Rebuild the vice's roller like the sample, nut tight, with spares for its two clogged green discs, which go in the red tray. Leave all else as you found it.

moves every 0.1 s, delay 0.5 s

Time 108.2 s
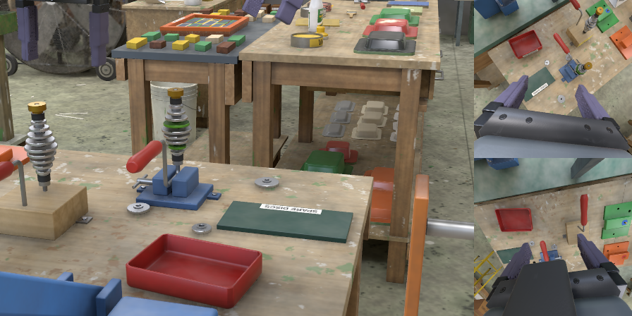C519 R439547498494600494403495523094e445507590 L512540549457587475450500587094e613462543

R527483497487474517500e463488503
R531498510492473515500e464488506
R529513522497473513500e465488508
R524526533502475510500e467487509
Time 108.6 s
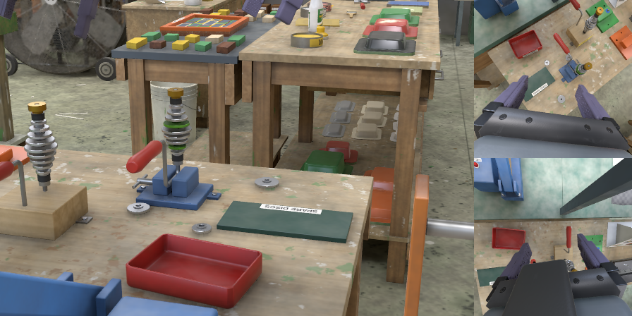C519 R436532486472590468404473508094e434505590 L512540549457587475450500587094e613462543

R517534541506478509500e470488509
R509538546509481508500e474489510
R502536547511485506500e478491509
R497531543511488504500e482491508
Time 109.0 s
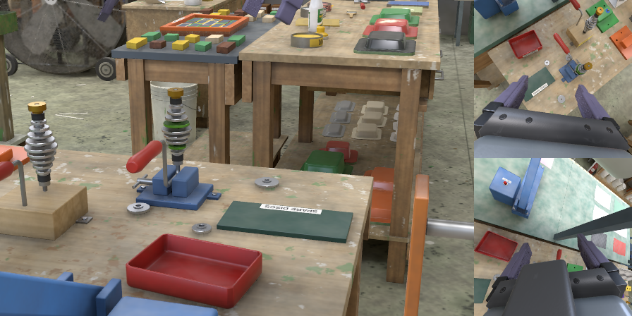C519 R447525484468573440416448482094e419500591 L512540549457587475450500587094e613462543

R495524534509492503500e487493507
R495516523506495503500e492496504
R498508510e497498501 L500500500
R499502502
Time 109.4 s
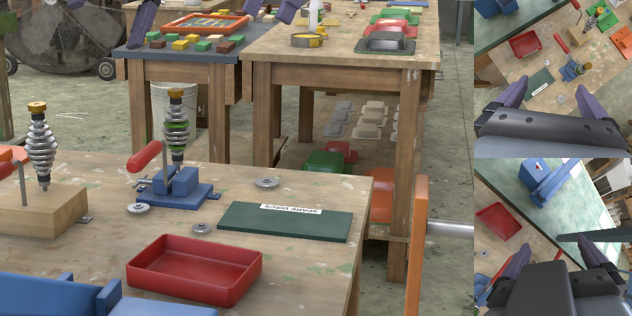C519 R455538502478573435436439452094e405494595 L512540549457587475450500587094e613463543

hold
R500500500
hold
R501500500
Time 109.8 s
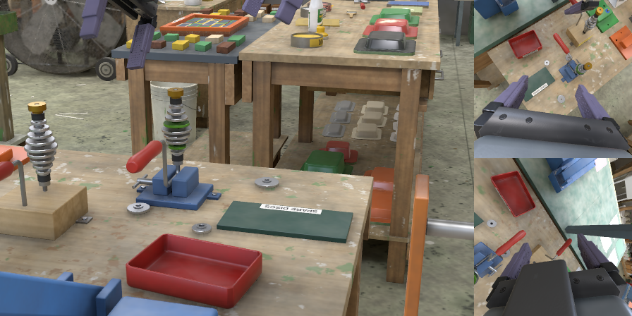C519 R453549517482580442447443437094e398491598 L512540549457587475450500587094e613463543

R506497499500499498500
R515494499500497496500e501494493
R525490499500496494500e502489486
R534487501500494491500e502484483
R540485505501492490500e502480481
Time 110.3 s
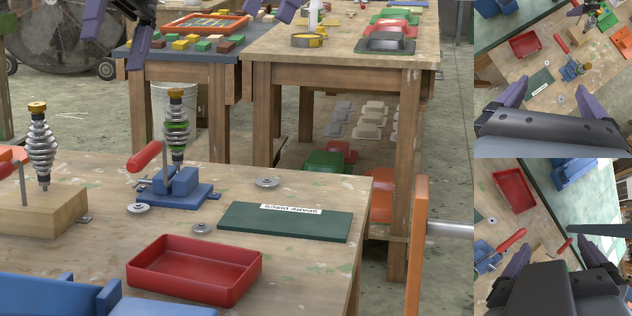C519 R453550518482580443448443436094e398491598 L512540549457587475450500587094e613463543

R544484510503491490500e503476478
R546484517505490489500e504471477
R542487525508490490500e503467477
R534490532510490493500e505463477
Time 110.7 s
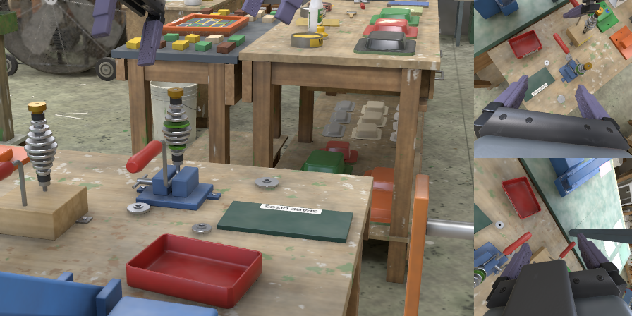C519 R460547517489581442447446435094e399488595 L512540549457587475450500587094e613463543

R526492537512491495500e506460479
R515496542515493498500e508456480
R503499544516495502500e507457483
R492500543516498504500e508456487
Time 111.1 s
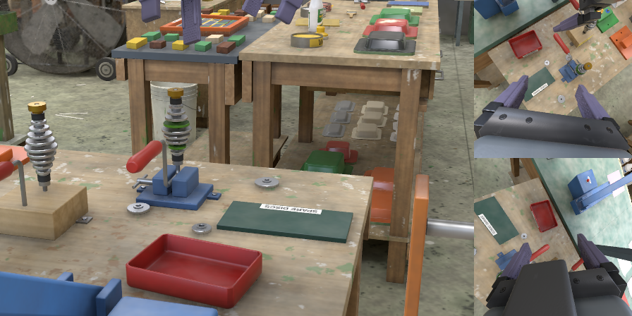C519 R479540522510583445449457426094e400478586 L512540549457587475450500587094e613463543

R483501541516500506500e507456490
R476501537515501508500e507461492
R474499533514503509500e509466495
R474498528512504509500e507469497
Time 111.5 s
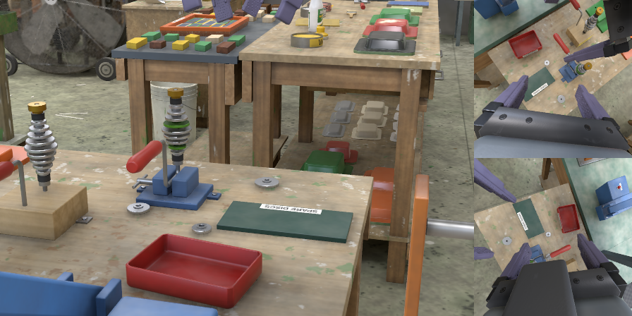C519 R490537538522590463456475414094e403460576 L512540549457587475450500587094e613463543

R476498522509503508500e505476499
R481497515506503507500e505483499
R489498509504502505500e505490498
R495499504e503495499
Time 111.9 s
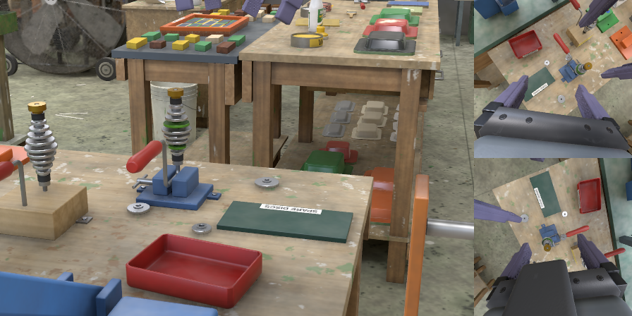C519 R484537556514598485459492409094e406442572 L512540549457587475450500587094e613463543

R499500501501500500500
hold
hold
hold
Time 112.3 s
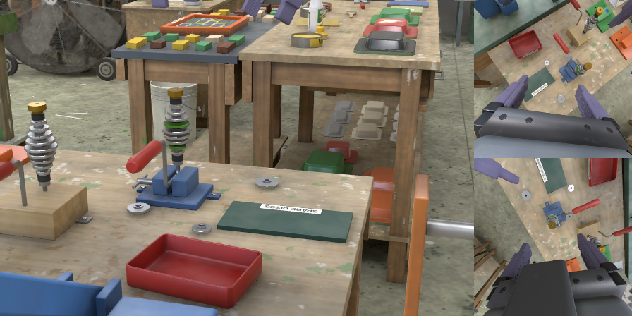C519 R474536566502600498454499411094e408431571 L512540549457587475450500587094e613463543

R500502500e501502500 L500502500e500503500
R500508500e501508500 L500508500e500509500
R500515500e500515500 L500515500e500515500
R500521500e500521500 L500521500e501520501
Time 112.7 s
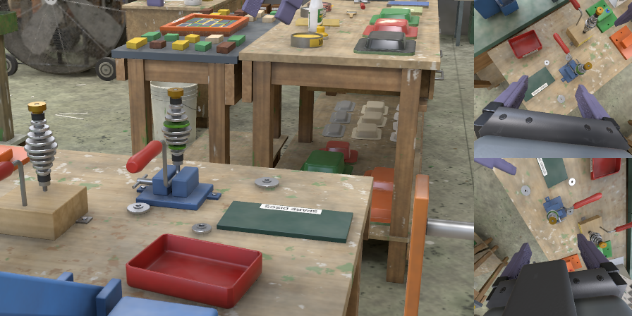C519 R472536567500600500454500411094e409430571 L512540549457587475450500587094e613462543

R500524500e501523499 L500524500e501522502
R500522500e501521499 L500522500e501520501
R500518500e500518500 L500518500e501518500
R500517500e500518500 L500517500e501518500
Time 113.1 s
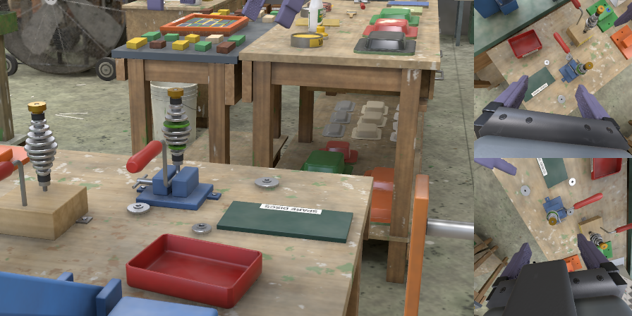C519 R472539567500600500454500411094e409432571 L512542549457587475450500587094e613464543

R500517500e500517500 L500517500e500517500
R500517500e500517500 L500516500e500516500
R500516500e500516500 L500515500e500516500
R500516500e500517500 L500517500e500517500
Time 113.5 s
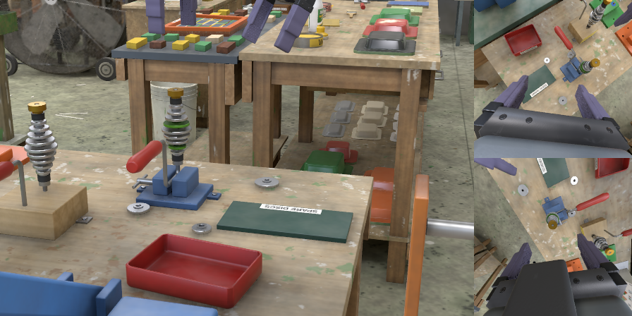C519 R472549567500600500454500411094e409441571 L512552549457587475450500587094e614473543

R500517500e500517500 L500518500e500517500
R500517500e500516500 L500516500e500517500
R500516500e500516500 L500515500e500516499
R500516500e500517500 L500517500e500517499
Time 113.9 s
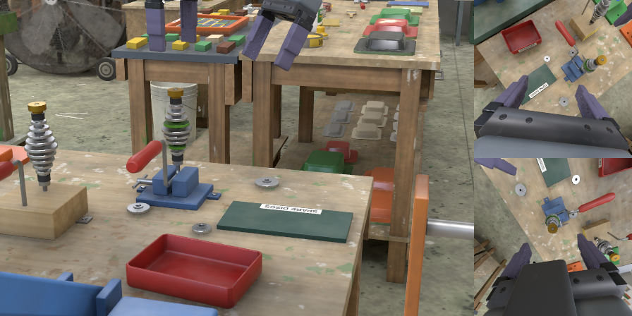C519 R472556567500600500454500411094e409449571 L512560549457587475450500587094e614481543

R500514500e499515501 L500514500e499516499
R500508500e499510501 L500508500e499511498
hold
hold
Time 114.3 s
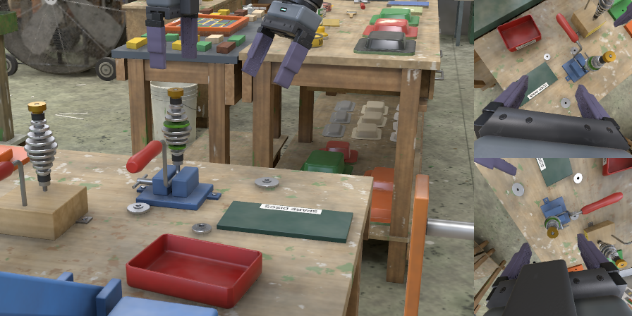C519 R472564567500600500454500411094e409456571 L512567549457587475450500587094e614488543

hold
hold
hold
R500507500500500500460
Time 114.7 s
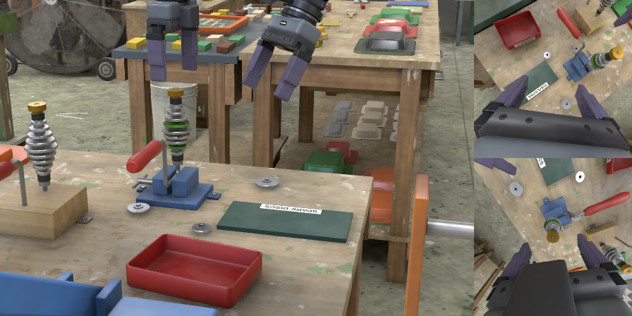C519 R472568567500600500454500411094e409462571 L512572549457587475450500587094e613495543

R500513500500500500460
R500520500500500500460
R500524500
R501520500500500500472
R500512500
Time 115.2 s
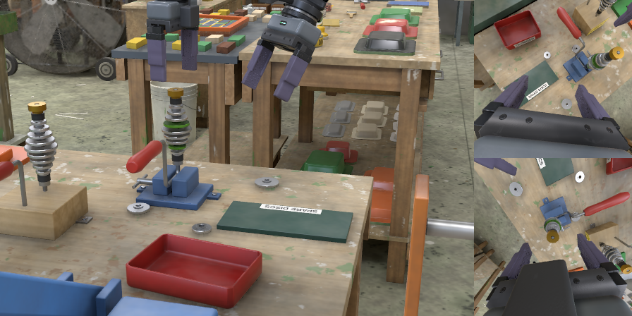C519 R472568567500600500454500411094e409462571 L512572549457587475450500587094e613495543

R500506500
hold
R500500500
R500499500499500500460
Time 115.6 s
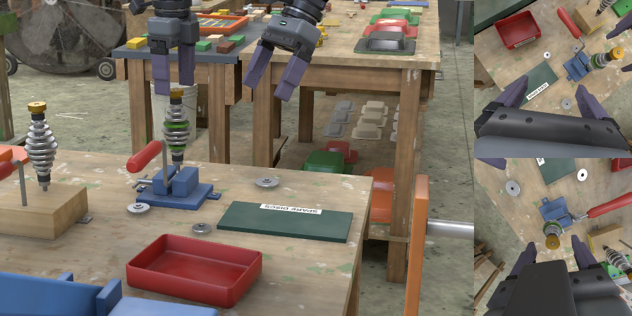C519 R472576567500600500454500411064e410469570 L512572549457587475450500587094e613495543

R500499500499500500460
R500500500500500500464
hold
hold
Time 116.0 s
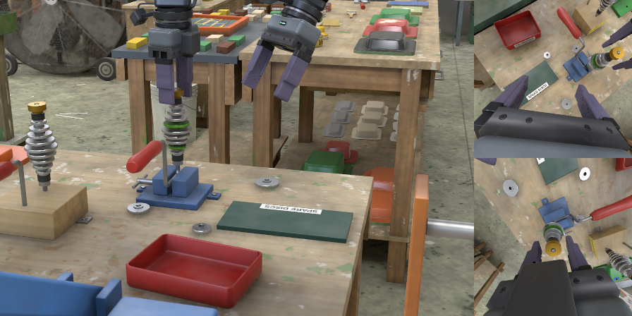C519 R473580567500600500454500411050e410471569 L512572549457587475450500587094e613495543

hold
R500500500500485500500e502495499
R500500500500469500500
R500500500500457500500e505490498
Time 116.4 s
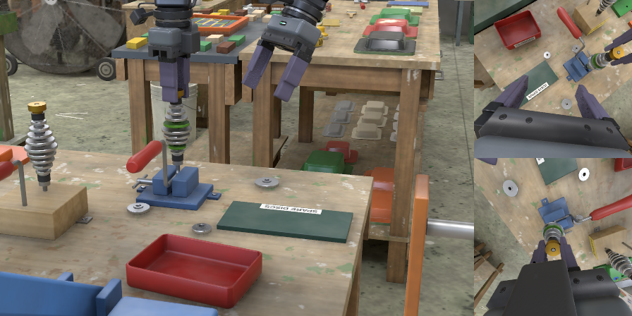C519 R473580567500600500454500411028e410471569 L512572549457587475450500587094e613495543

R500500500500449500500
R500500500500446500500e509487497
R500500500500446500500
R500500500500445500500
R500500500500445500500e500500500
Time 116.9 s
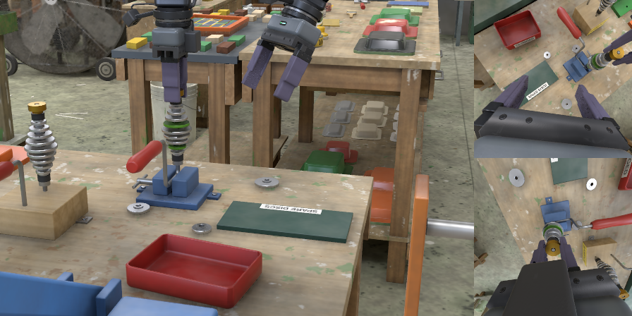C519 R473580567500600500483500401028e411469569 L512572549457587475450500587094e613495543

R500500500500445500500
R500500500500445500500e500502500
R500500500500445500500e500502500
R500500500500445500500
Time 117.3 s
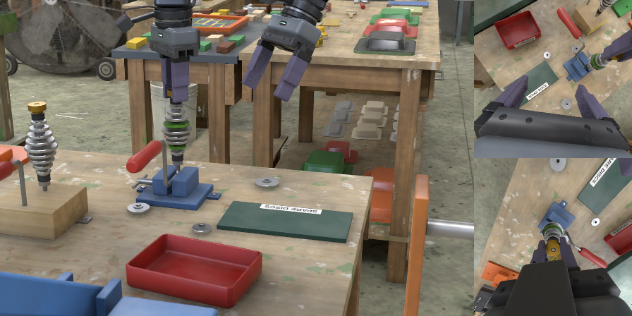C519 R473579567500600500560500420028e414464568 L512572549457587475450500587094e613495543

R500500500500445500500e500501500
R500500500500445500500
R500500500499446500500
R500500500500446500500e499501500
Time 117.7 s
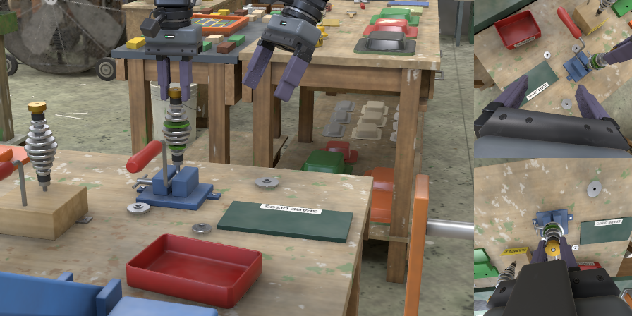C519 R473579567500600500600500491028e414464568 L512572549457587475450500587094e613495543

R500500500500445500500
R500500500500445500500e500499500
R500500500500445500500e497503501
R500500500500445500500
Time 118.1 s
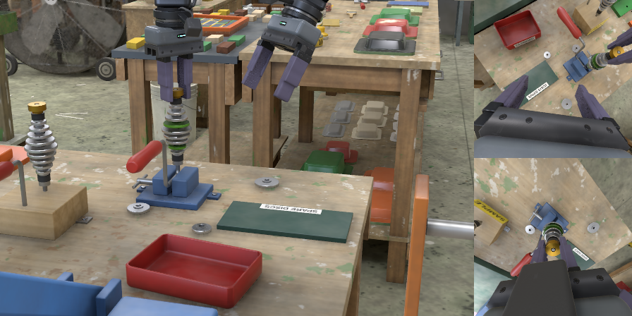C519 R473579567500600500573500568028e415463567 L512572549457587475450500587094e613495543

R500500500500445500500e499499500
R500500500500447500500e499501500
R500500500500454500500
R500500500500463500510
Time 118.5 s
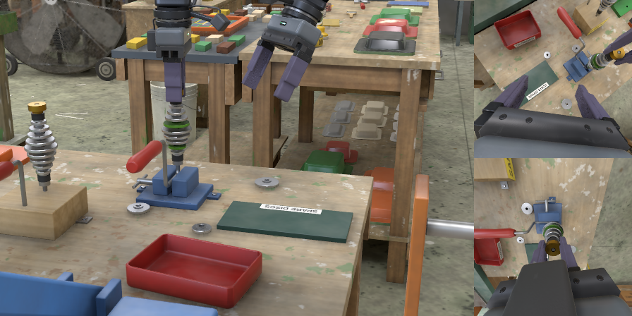C519 R473579567500600500499500600028e415463567 L512572549457587475450500587094e613495543

R500500500500479500500
hold
hold
hold
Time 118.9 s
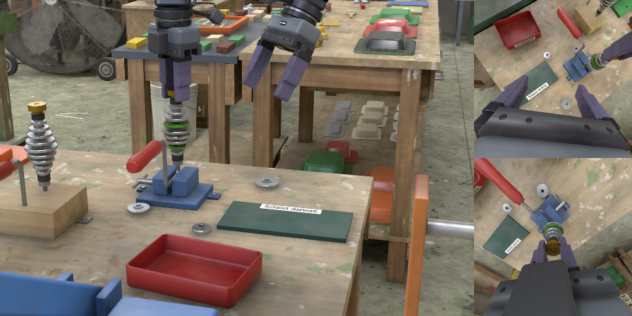C519 R473579567500600500427500568028e415463567 L512572549457587475450500587094e613495543

hold
R500500500500502500500
R500500500500513500500
R500500500500527500500
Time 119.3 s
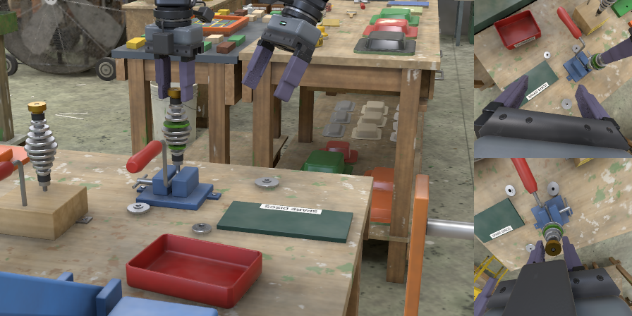C519 R473579567500600500411500546038e416462567 L512572549457587475450500587094e613495543

R500500500500541500500
R500500500500550500500
R500500500500554500500
R500501500500555500500
R500500500500555500500e495509502
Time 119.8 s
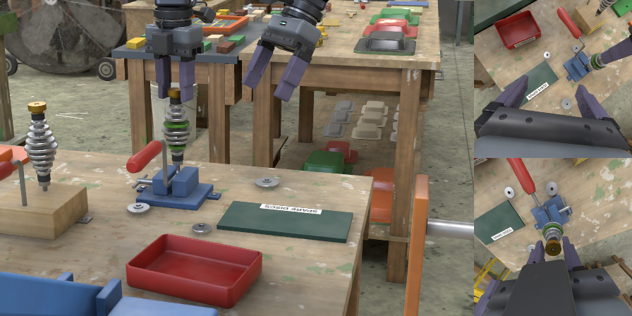C519 R473579567500600500416500554038e416462567 L512572549457587475450500587094e613495543

R500500500500554500500
R500500500500554500500
R500500500500555500500
R500500500500555500500
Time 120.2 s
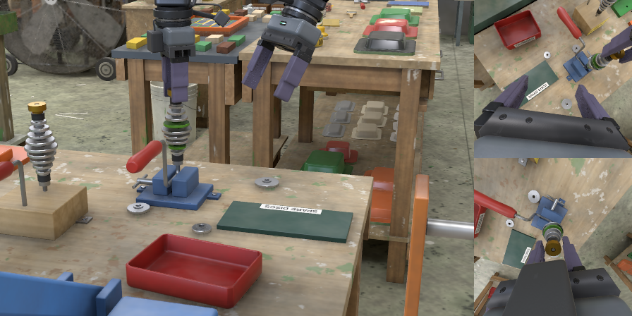C519 R473579567500600500471500596038e412467568 L512572549457587475450500587094e613495543

R500500500500555500500e498508502
R500500500500555500500
R500500500500554501500
R500500500500554500500
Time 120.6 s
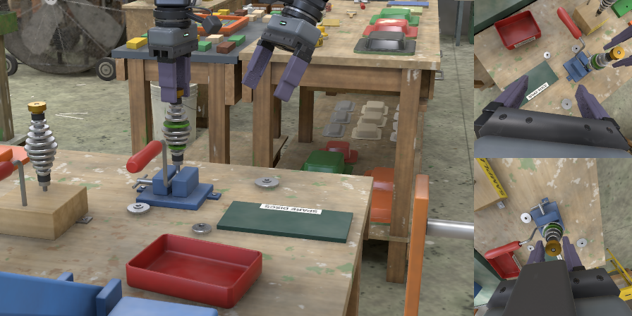C519 R473579567500600500552500586038e409472570 L512572549457587475450500587094e613495543

R500501500500555500500
R500500500500555500500e499508502
R500500500500555500500e501500500
R500500500500555500500e503494498
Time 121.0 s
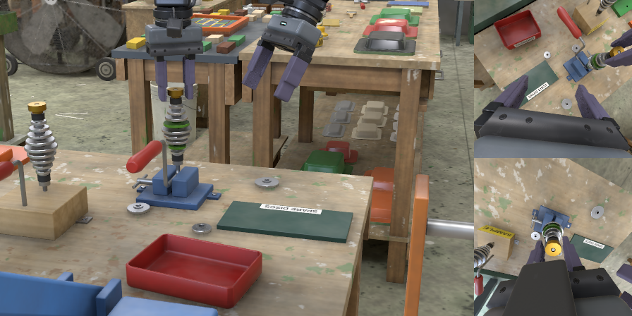C519 R473579567500600500598500519038e407476571 L512572549457587475450500587094e613495543

R500500500500554500500
R500500500500554500500e499504501
R500500500500555500500e502498499
R500500500500555500500e502498499
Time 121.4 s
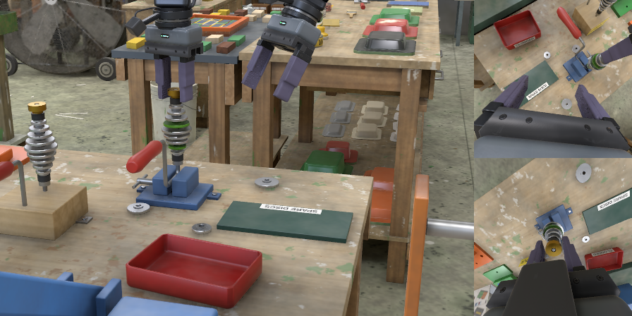C519 R473579567500600500580500440038e406481572 L512572549457587475450500587094e613495543

R500500500500555500500 L500500500
R500500500500555500500e500497499
R500500500500553500500e502494498
R500500500500545500500
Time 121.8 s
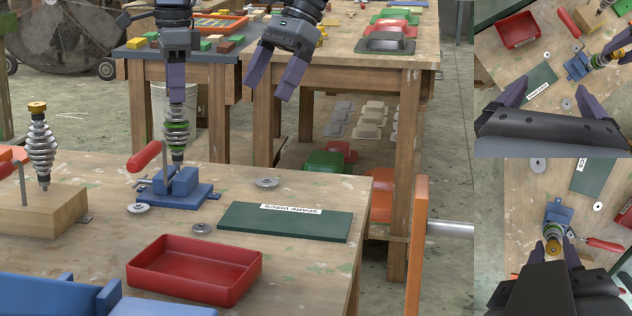C519 R473579567500600500510500400038e406481572 L512572549457587475450500587094e613495543

R500500501500534500500
R500500500500519500500
hold
hold
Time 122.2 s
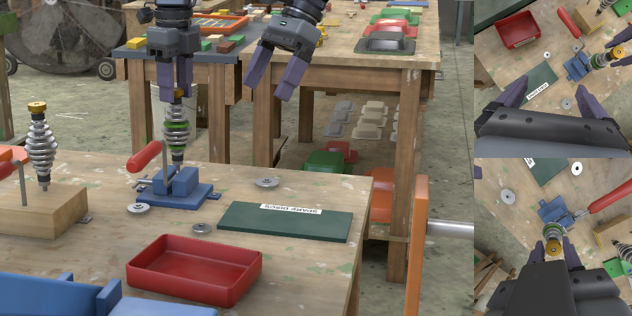C519 R473579567500600500432500427038e406480572 L512572549457587475450500587094e613495543

R500500500500500500462
hold
hold
hold
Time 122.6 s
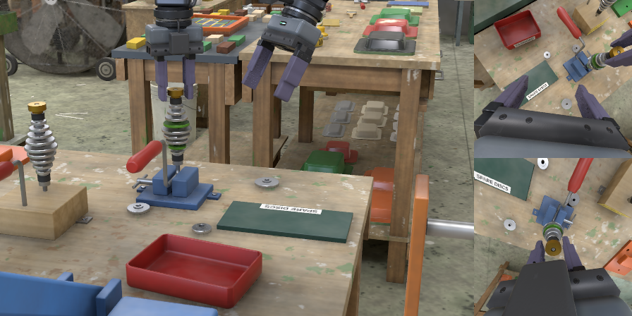C519 R473579567500600500405500470038e406482572 L512572549457587475450500587094e613495543

hold
hold
hold
hold
